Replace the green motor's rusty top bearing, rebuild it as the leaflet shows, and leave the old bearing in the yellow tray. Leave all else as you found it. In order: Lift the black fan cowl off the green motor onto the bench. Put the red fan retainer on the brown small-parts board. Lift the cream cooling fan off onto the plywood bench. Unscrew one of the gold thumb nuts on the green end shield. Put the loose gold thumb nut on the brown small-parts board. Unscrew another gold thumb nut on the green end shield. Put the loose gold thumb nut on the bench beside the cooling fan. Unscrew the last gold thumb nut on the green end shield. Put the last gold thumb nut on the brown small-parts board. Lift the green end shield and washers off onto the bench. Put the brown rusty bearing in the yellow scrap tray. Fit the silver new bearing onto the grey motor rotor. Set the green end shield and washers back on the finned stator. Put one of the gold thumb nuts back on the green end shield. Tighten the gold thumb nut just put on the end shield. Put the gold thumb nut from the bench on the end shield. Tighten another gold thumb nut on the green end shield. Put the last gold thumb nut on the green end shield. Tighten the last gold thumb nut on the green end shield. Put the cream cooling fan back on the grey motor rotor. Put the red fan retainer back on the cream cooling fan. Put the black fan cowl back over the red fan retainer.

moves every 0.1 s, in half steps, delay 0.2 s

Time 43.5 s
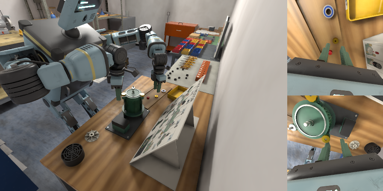C535 R473603388500600500505500400032e417553336 L527628446500600501542500409032e507553518

R537502505
R532500511
R523500523
R511500535
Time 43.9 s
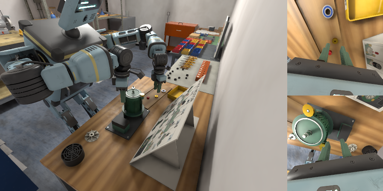C535 R480603385499600500505500400031e420554338 L527628446500600501542501409032e507553518

R497502540
R483502532
R468502519
R459502505e484492487
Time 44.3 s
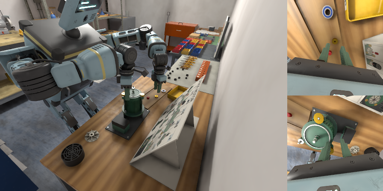C535 R483603390500600499504499400031e424553342 L528628446500600501542501409032e507553518

R462500493
R470500488
R481500477
R493500465
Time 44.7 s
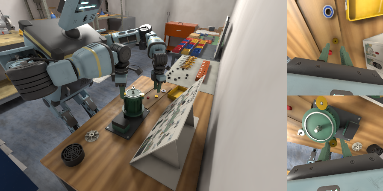C535 R476603393500600500505500400032e421552340 L527628446500600501542500409032e507553518

R507500462
R519502471
R528500485
R533500499
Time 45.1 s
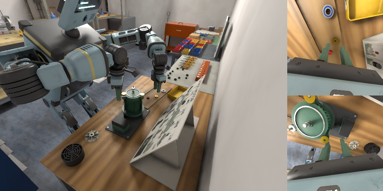C535 R473603387499600500505500400031e417553336 L527628446500600501542501409032e507553518

R534500506
R530500510
R519500521
R509500532
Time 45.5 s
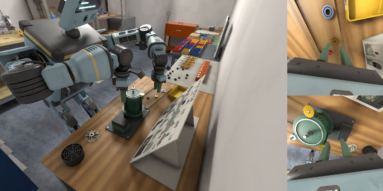C535 R480603385500600499505499400031e420554338 L527628446500600501542501409032e507553518

R496500535
R483500530
R469500524
R469500513
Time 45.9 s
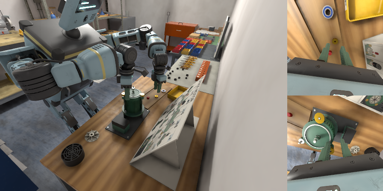C535 R483603391500600499504499400031e424553342 L528628446500600501542501409032e507553518

R484500506
R497500503
hold
hold
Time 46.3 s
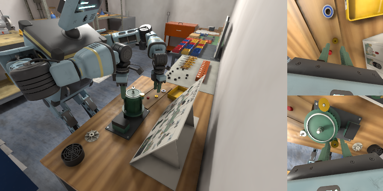C535 R478603394500600500505500400031e423553341 L527628446500600501542501409032e507553518

R498500499500500500486
Re499492502
hold
hold
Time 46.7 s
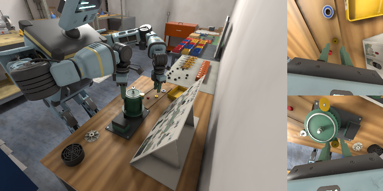C535 R478603394500600500505500400029e423553341 L527628446500600501542501409032e507553518

R500498500
R500494500500500500493
R500492500500500500504
hold
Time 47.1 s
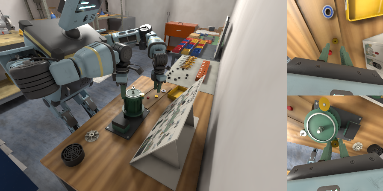C535 R478603394500600500505500400022e423552341 L527628446500600501542501409032e507553518

hold
hold
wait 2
R500482500 L500476500
R500462500 L500446500500502500500
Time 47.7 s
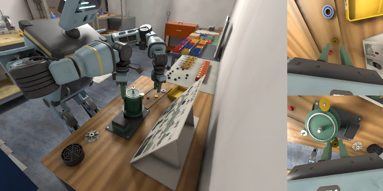C535 R478602394500600500505500400022e423552342 L527628446500600501542501409032e507553518

R499440497500502500500 L497412497498508499500
R494428489500504500500 L495392491500516500500e486450498
R482442464500512500500 L487384473500526500500
R470468436500518500500 L475392451500532500500
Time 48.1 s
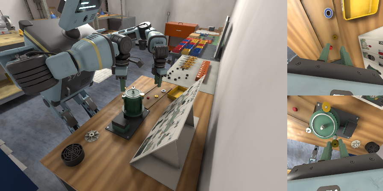C535 R478592394500600500504500400022e422548342 L527614446500600500538500408032e506549519

R458490409500522500500 L462416426500534500500
R449498392500526500500e417506440 L453438405500536500500
R445506388500526500500e410512441 L446466395500536500500
R447514392500526500500e411518448 L444484390500534500500
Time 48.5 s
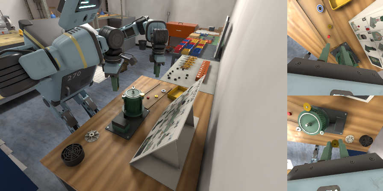C535 R470586379500600500489500401022e413546335 L521593433500600500515500401032e503539511

R455542405499526502500 L443496387500534500500
R464576425499526502500 L444504390500534500500
R480602455500526500500 L454516407500530500500
R491616479498526499500 L466528432498526499500
